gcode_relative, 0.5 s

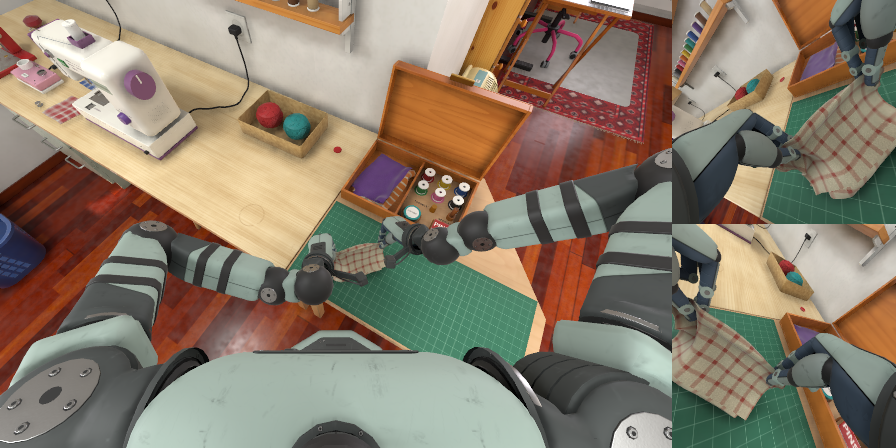R 399 -117 835, -5 24 -97, 97 24 1, 0, tips 13 31 107, 14 42 105, 6 41 107, -9 36 47. L 369 12 830, 14 -17 -98, -98 -15 -11, 0, tips 13 -32 106, 22 -40 105, 5 -40 106, -8 -36 47. Base. Head 0 62. Camera 119 -1 1466, 47 0 -89, 0 -100 0

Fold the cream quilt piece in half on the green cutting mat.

T1 G91 G1 X48.5 Y11.0 Z-42.9
T2 G91 G1 X49.8 Y9.4 Z-37.9 A-0.9 B3.7 C-0.2 S0.0
